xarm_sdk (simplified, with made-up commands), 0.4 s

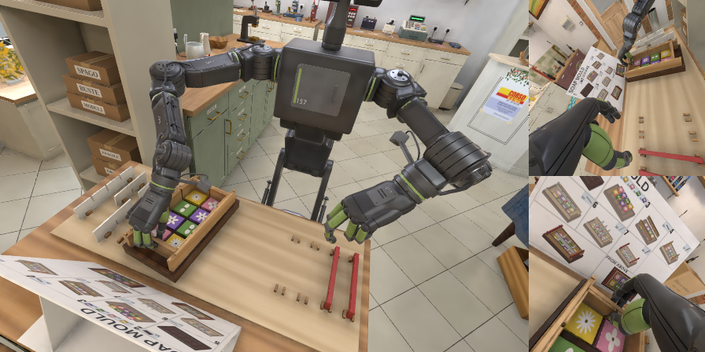R 625 -277 85, 4 -5 -100, 99 -12 5, 8, tips 14 35 124, 24 58 124, 6 58 125, -10 43 55, -22 42 51. L 557 156 250, 0 0 -100, -47 88 0, 60, tips 15 -9 125, 24 -84 125, 6 -84 126, -10 -40 66, -21 -39 59. Base. Camera 926 52 647, -75 -18 -64, -31 95 10
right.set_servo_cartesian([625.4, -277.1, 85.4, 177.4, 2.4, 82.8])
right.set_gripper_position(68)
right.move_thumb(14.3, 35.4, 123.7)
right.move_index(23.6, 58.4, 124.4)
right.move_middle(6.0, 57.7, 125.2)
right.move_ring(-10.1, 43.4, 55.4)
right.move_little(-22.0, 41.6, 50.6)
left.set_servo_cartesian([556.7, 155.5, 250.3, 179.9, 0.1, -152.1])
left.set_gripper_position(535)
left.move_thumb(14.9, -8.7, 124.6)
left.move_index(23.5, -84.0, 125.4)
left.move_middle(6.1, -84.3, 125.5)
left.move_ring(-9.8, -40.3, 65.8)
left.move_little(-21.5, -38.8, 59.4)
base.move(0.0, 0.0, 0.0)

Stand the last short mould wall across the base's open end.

right.set_servo_cartesian([625.1, -277.3, 84.2, 177.3, 2.4, 82.8])
right.set_gripper_position(149)
right.move_thumb(14.3, 30.3, 123.8)
right.move_index(23.7, 63.9, 124.7)
right.move_middle(6.0, 63.4, 125.1)
right.move_ring(-10.2, 43.7, 55.2)
right.move_little(-21.7, 41.6, 50.6)
left.set_servo_cartesian([556.7, 155.2, 250.4, 179.9, 0.1, -152.1])
left.set_gripper_position(539)
left.move_thumb(14.9, -8.4, 124.5)
left.move_index(23.5, -84.2, 125.4)
left.move_middle(6.4, -84.7, 125.4)
left.move_ring(-9.8, -40.3, 65.7)
left.move_little(-21.3, -38.8, 59.4)
